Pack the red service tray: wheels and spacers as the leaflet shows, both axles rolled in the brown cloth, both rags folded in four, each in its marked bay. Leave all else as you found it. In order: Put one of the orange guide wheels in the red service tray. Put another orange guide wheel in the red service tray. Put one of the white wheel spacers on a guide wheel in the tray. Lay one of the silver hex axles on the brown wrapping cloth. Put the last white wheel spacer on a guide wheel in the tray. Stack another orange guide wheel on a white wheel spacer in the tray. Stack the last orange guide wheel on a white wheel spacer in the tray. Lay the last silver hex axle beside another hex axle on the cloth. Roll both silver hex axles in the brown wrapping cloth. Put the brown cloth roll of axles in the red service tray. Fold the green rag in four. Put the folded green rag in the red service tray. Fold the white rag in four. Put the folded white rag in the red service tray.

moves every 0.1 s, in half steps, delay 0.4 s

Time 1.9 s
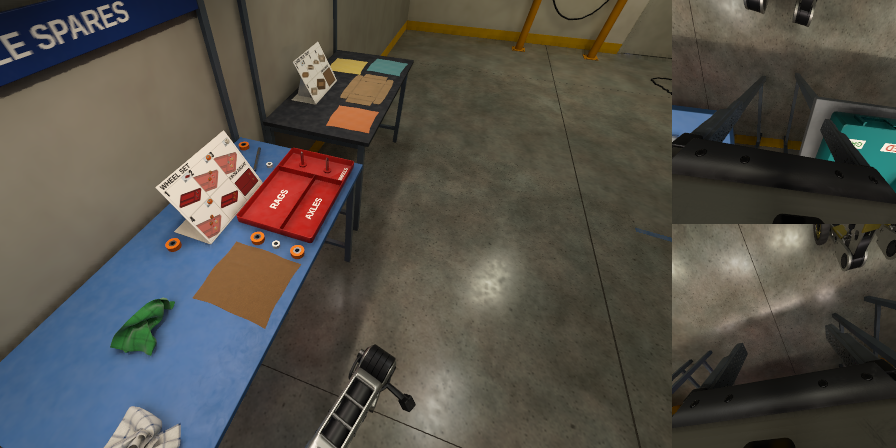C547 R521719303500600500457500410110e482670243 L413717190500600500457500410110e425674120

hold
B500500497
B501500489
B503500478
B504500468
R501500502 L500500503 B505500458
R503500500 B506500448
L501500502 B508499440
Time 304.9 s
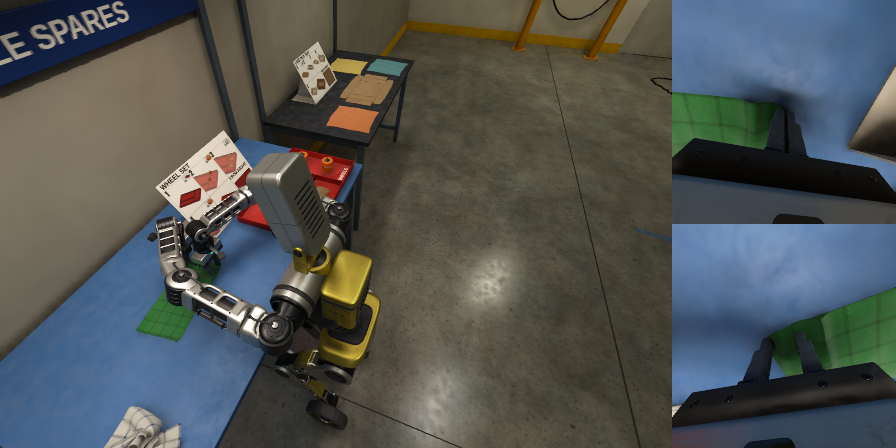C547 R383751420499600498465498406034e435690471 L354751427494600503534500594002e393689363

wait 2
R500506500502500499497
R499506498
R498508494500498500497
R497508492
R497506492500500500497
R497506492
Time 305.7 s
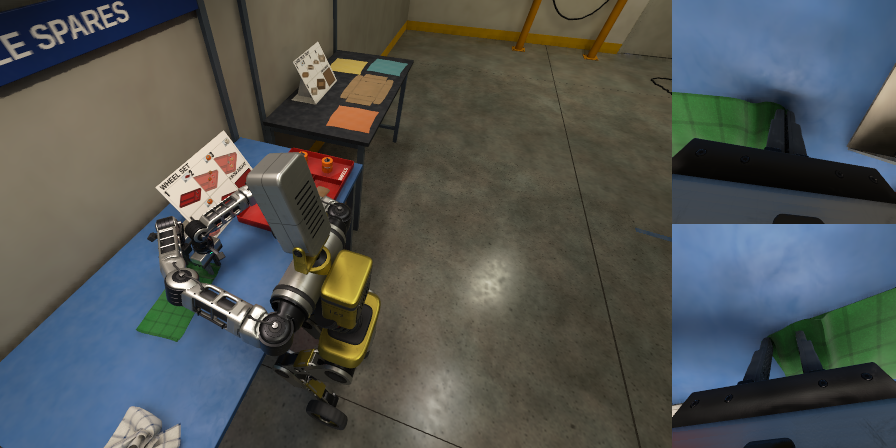C547 R383751420499600499465499406031e435690470 L354751427494600503534500594002e393689363

R498506494502500499497
R498508494
R498508494501500502497
hold
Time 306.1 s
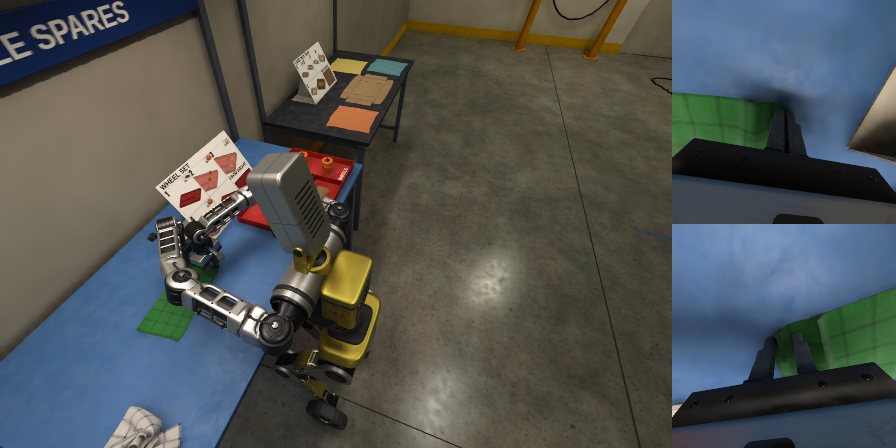C547 R382751418499600499466498406025e435690469 L354751427494600503534500594002e393689363

R499506498500500500497
hold
R500508500502500499497
hold
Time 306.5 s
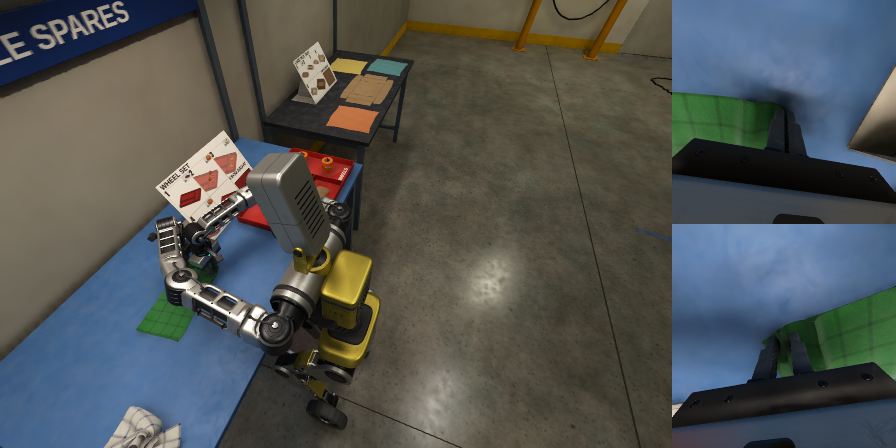C547 R382751417499600499465499406018e434690468 L354751427494600503534500594002e393689363

R501508502500500500497
hold
R501508502502500499497
R500508500502500499500
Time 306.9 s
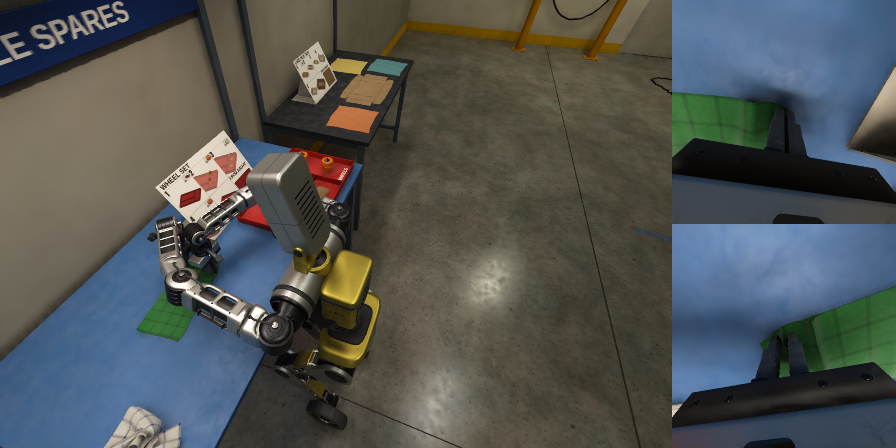C547 R382751417499600499465499406012e434690468 L354751427494600503534500594002e393689363

R500508500
hold
R500506503500500500540 L502500499
R500502507500500500540 L500492497499502498500
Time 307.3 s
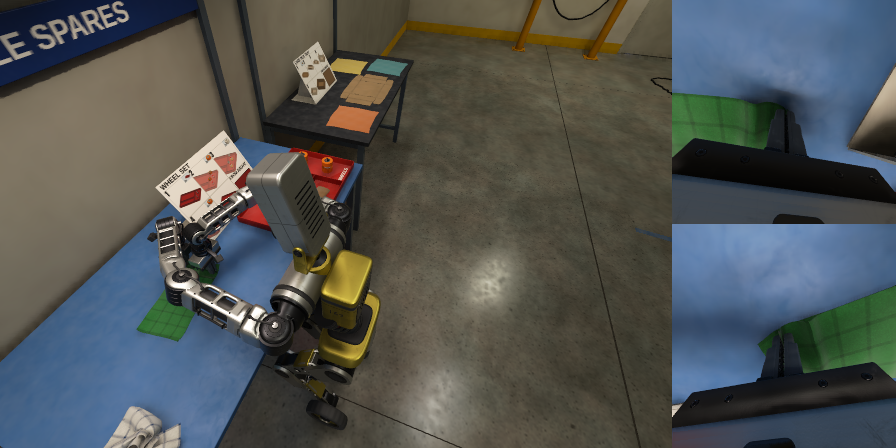C547 R382751417499600499465499406004e434690468 L354751427494600503534500594002e393689363

R502498509498500501536 L500486497
R503494508 L502482496
R502494509498500501500 L502480496499500498500
R500496510 L502480496
R501498512 L502482496499500498500
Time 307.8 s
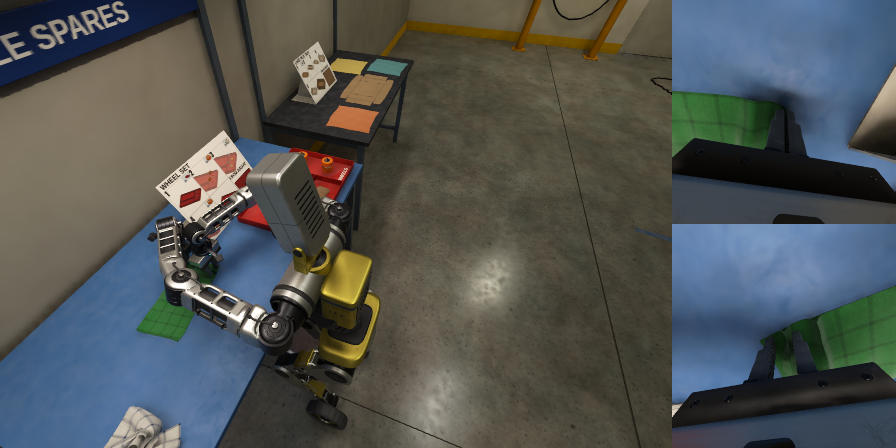C547 R382751418499600499465499406040e434690468 L354750427494600502535500594002e393689363

R501500512 L504482495499500498500
R500500510 L502486496
L500494497499500498500
hold
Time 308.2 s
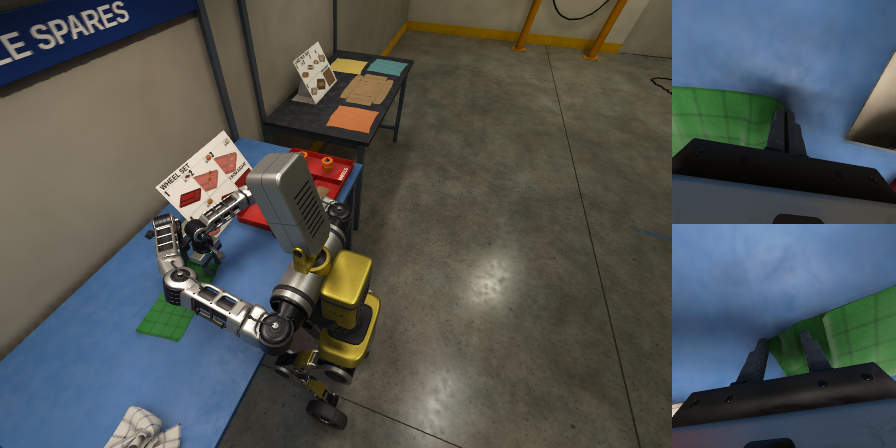C547 R382750420498600498465497406045e435689471 L354746426495600502535500594002e393687363

hold
hold
hold
hold
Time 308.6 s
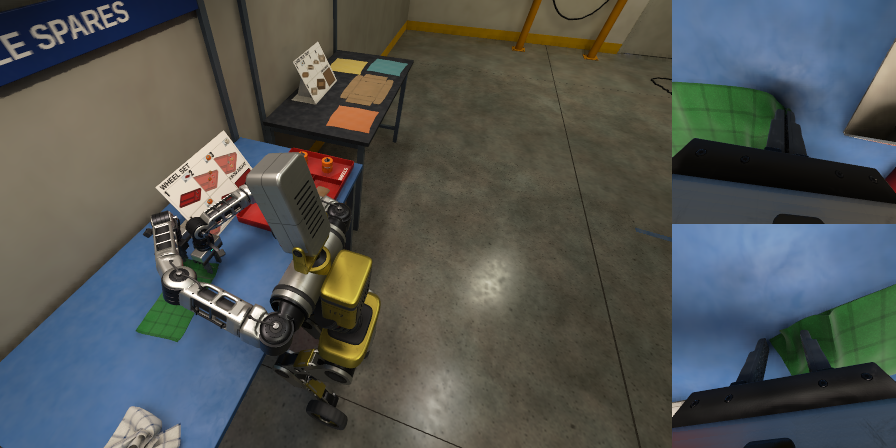C547 R383750422498600498465497406045e436689472 L354743425496600501535500594002e393685362

L501502502
hold
L500502500
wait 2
R500502500
R500506500
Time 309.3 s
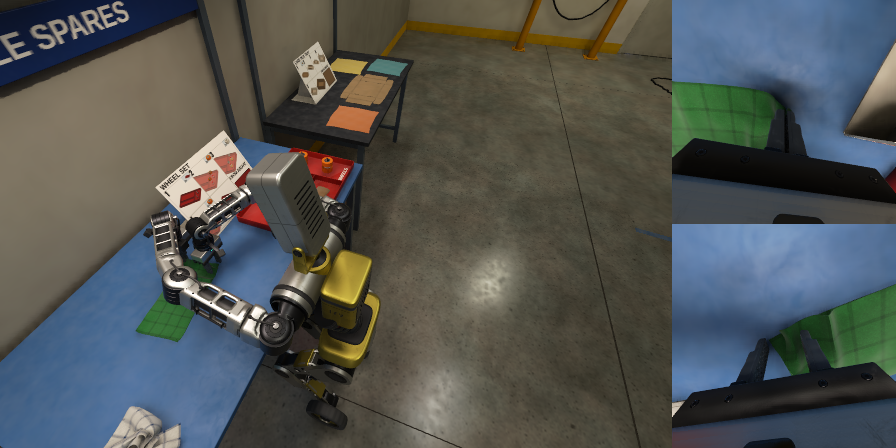C547 R382750422498600498465497406045e436689472 L355743426497600501535500594002e393686363

R500512500
R500512500
R500510500
hold
hold
